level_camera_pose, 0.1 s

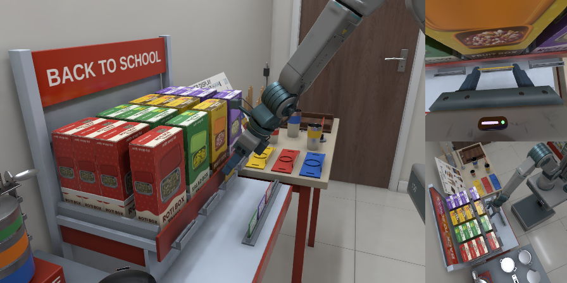R 48 372 809, -49 85 21, 40 0 92, 69. Base. Camera 478, -1 35 94, 100 2 0
R512593452451585521540500592069 B500500500

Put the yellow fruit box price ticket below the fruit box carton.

R512594452451584521540500592064
